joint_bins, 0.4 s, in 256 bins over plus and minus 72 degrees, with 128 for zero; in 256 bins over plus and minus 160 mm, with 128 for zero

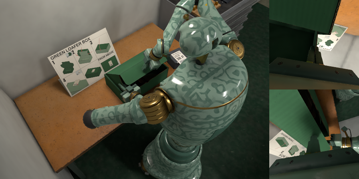R joints 128 10 -121 128 85 -53 65, 370 24 250, 32 29 -90, -93 28 -24, 0. L joints 62 43 -117 133 4 -126 152, 410 167 169, 98 1 -20, -1 100 -1, 2. Torso joints 336. Base. Camera -212 551 1189, 44 -35 -83, -63 -78 -1

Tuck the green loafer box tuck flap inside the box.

127 128 128 127 127 128 128 0 128 128 128 128 128 128 128 0 128 128 128 128
